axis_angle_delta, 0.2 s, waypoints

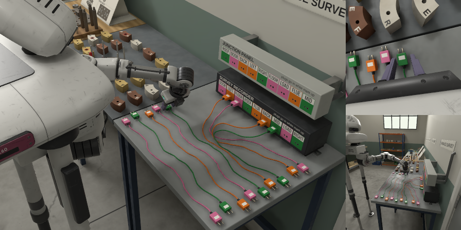R 742 195 18, 9 50 -86, 99 -16 1, 38. Base. Camera -122 -757 941, 54 58 -60, 73 -68 0

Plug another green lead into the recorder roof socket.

position: 0.0 0.0 0.0; gripper: 0.0
base: 0.0 0.0 0.0
